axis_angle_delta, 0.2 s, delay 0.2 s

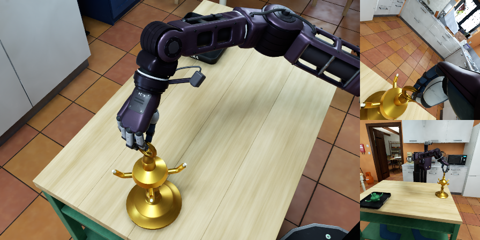R 613 -219 271, 0 0 -100, 71 70 0, 5, tips 13 30 104, 18 47 106, 4 48 106, -10 42 103, -23 44 92. Base. Camera 643 193 836, -15 -62 -77, -97 24 -1

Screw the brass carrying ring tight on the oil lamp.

position: 0.0 0.0 0.0; rotation: -0.03 0.00 -1.00 14.1; gripper: 0.0; thumb: 0.2 2.1 -0.9; index: -0.1 -1.3 -0.6; middle: 0.1 -0.9 -0.4; ring: 0.0 -0.4 -0.2; little: 0.0 0.0 0.0
base: 0.0 0.0 0.0
